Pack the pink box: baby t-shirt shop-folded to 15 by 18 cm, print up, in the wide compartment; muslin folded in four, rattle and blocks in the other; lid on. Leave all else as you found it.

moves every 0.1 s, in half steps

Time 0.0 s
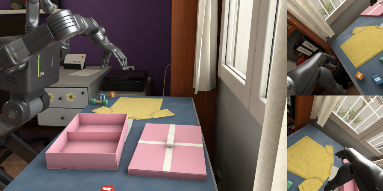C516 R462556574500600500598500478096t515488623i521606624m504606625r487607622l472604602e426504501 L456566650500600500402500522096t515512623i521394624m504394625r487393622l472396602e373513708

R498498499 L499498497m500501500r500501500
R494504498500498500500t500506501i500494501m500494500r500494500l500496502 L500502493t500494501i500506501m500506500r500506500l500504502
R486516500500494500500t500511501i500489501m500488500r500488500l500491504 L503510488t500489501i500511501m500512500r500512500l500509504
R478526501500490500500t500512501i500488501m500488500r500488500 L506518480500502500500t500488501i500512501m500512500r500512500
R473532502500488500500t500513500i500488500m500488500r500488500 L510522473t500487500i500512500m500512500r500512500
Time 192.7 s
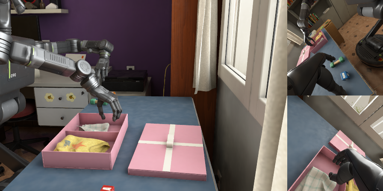C516 R463596505500600500600500492034t515522624i521571625m504571626r487572622l472574609e381519460 L435587629500600500518500598096t515512623i524396625m507394625r490460567l479461560e382540698

Lr500500499
hold
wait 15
R496478495 L499500494t500491502i500504501m500504500
R494458491 L499504487t500486502i500510501m500509500
R492446490 L499506483t500485501i500511500m500512500
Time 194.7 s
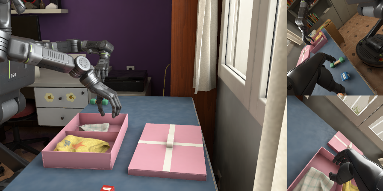C516 R463591504500600500600500492034t515522624i521571625m504571626r487572622l472574609e379517459 L436588627500600500518500598084t515501625i523404627m507401625r490460566l479461560e383540698

R488452485 L497508482500502500500t500489500m500512500
R481466459500502500500 L498508480t500491500i500507499m500512500
R469482429500504500500 L500510477500502500500t500489500i500511500m500512500
R463490413500504500500 L500510474t500488500i500512500m500512500
R463490413500504500500 L499510476500502500500i500511500m500510500
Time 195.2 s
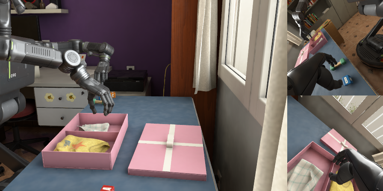C516 R456585489500600500599500489034t515522624i521571625m504571626r487572622l472574609e368516451 L436591622500600500519500598049t515484625i523420625m506420626r490460566l479461560e386541696

R463488416500504500500e442506461 L499512476t501492499i500504500m500505499r500500499l500500499
R462488417500504500500e438506463 L499512476t500502500m500502500r501500500l501500500
R462490417500504500500e440510467 L500512474500502500500t500498500i500503500m500503500r500500501
R463492413499504502500e437524465 L500514474t501484497i499510499m500509498r500500498l500499498
R463488413500504500500e438530468 L502512475501502498500t500499500i500502500m500501500r499500500l500499500
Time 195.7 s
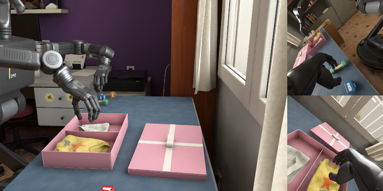C516 R447582467500600500599500486034t515522624i521571625m504571626r487572622l472574609e352519441 L436595615500600500521500598029t516473623i523429625m506429624r490460565l479461559e391542693

R462490414500504500500e442530473 L499512476
R462488414500504500500e443524478 L500512474500502500500t499509501r500500501l500501501
R463488416500504500500e449516484 L499510476
R463490416499504502500 L499512478500502500500
R463488416500504500500 L501510479
